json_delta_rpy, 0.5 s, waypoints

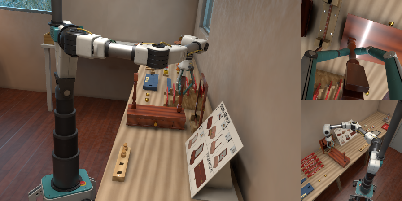R 620 -250 204, -1 0 -100, -77 64 1, 10, tips 0 -10 199, 10 6 199, -10 6 199. Base. Camera -259 -1526 784, 43 81 -39, 90 -43 9

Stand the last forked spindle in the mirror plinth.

{"arm": {"position": {"x": 0.5, "y": 0.2, "z": -10.0}, "rotation": {"roll": -0.1, "pitch": 0.4, "yaw": 0.0}, "grip": 0.12, "thumb": {"thumb_x": 0.0, "thumb_y": 19.1, "thumb_z": -7.0}, "index": {"index_x": -28.9, "index_y": -17.1, "index_z": -14.9}, "middle": {"middle_x": 27.2, "middle_y": -14.9, "middle_z": -13.0}}, "base": {"forward": 0.1, "left": -0.1, "turn_left": 0.0}}
